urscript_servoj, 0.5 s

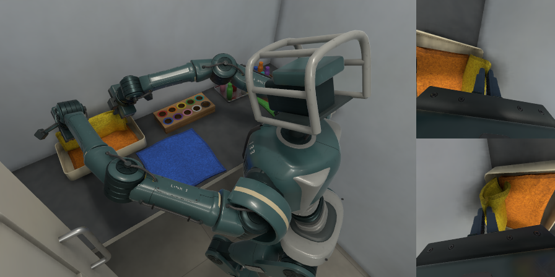R joints 112 -10 -112 46 -92 66 -8, 667 63 128, 65 -4 -76, -70 37 -61, 6. L joints 110 23 -114 48 -81 53 95, 750 234 127, 65 -3 -76, 70 -36 62, 6. Torso joints 245. Base. Camera -11 514 781, 35 -57 -75, -86 -50 -2
servoj([1.9561, -0.1795, -1.9484, 0.8071, -1.6108, 1.1569, -0.1335]) # right
rq_move(240) # right
servoj([1.9181, 0.3945, -1.9925, 0.8306, -1.4135, 0.9206, 1.6522]) # left
rq_move(241) # left
set_torso([0.245])
set_base([0.000, 0.000, 0.0000])

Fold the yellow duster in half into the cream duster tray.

servoj([1.9354, -0.1655, -1.8895, 0.8416, -1.5289, 1.2093, -0.1231]) # right
rq_move(239) # right
servoj([1.9373, 0.4249, -2.0164, 0.8886, -1.3962, 1.0498, 1.6316]) # left
rq_move(238) # left
